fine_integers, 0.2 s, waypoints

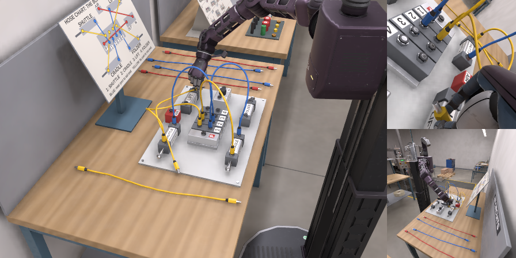R 451 -396 958, 9 -4 -100, 34 94 -1, 5, tips 15 25 105, 14 48 106, 5 37 57, -8 35 50, -18 34 46. Base. Camera 392 937 1839, 5 -77 -64, -100 -6 -1
45084,-39600,95789,5201,30054,-424,466,1457,2497,10465,1355,4757,10579,533,3689,5677,-823,3478,5004,-1817,3352,4550,0,0,0

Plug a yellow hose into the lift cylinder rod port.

44405,-39009,95615,5882,31721,-686,0,1430,3136,10337,1464,4091,10381,532,3679,5659,-830,3486,4979,-1770,3397,4521,18,7,2
